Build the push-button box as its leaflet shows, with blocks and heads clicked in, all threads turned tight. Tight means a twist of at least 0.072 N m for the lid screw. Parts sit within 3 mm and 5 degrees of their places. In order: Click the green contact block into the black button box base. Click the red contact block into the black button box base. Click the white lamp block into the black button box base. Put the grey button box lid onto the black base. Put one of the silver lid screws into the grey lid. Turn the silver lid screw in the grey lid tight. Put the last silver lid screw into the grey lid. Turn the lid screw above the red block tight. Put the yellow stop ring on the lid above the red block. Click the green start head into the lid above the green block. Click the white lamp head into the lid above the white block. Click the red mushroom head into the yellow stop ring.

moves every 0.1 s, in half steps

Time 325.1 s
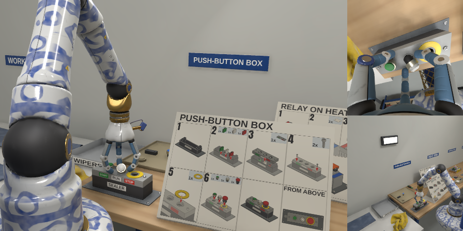C514 R460598484500600500525500403050t500467646i527515646m470517647e440477431

R507488489498500500500i505505502
R507484489
R502482498i500499500
R500480500i498497499
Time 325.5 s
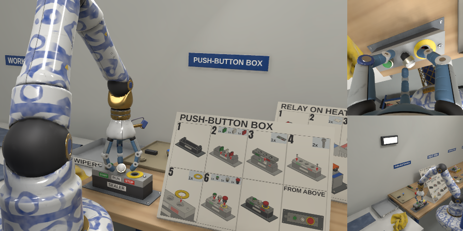C514 R461595482500600499525499403053t500467646i532519648m471517647e441475429

R500474500i497497499
R500468500
R500466500
R500478500
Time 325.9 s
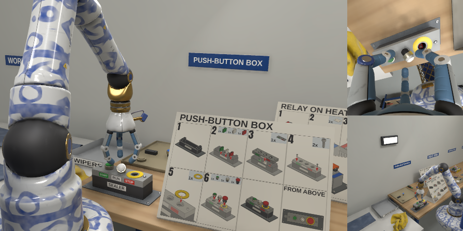C514 R461589482500600499525500403051t500467646i529517647m471516647e440473425

hold
R500500500
hold
B499500500
B490501500
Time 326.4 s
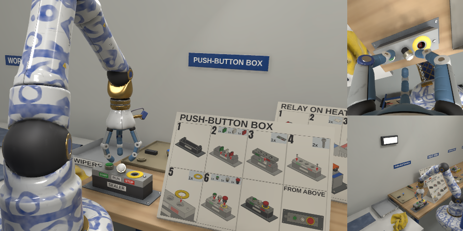C514 R461588482500600499525499403051t500467646i529517647m471516647e440473424

B475503500
B461505499
R498496494 B454506499
B456505500
